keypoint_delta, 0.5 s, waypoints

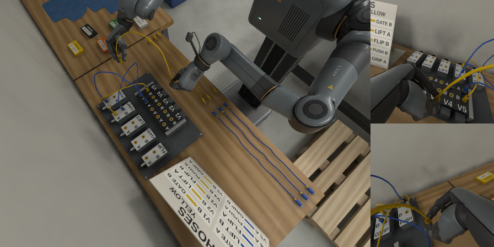R -315 603 531, 13 74 -66, -98 20 3, 0, tips 17 36 123, 24 58 124, 6 45 63, -14 43 56. L -74 602 399, -60 74 31, 29 -16 94, 0, tips 17 -35 123, 24 -57 125, 6 -45 63, -14 -43 56. Base. Camera 754, -4 94 34, 100 5 0

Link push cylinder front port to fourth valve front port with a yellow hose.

R403509431540492510541494502t504520493i498480491m500500501r500500500 L501502495500499501500499501t503491497i499510496m500500500r500500500 B500500500
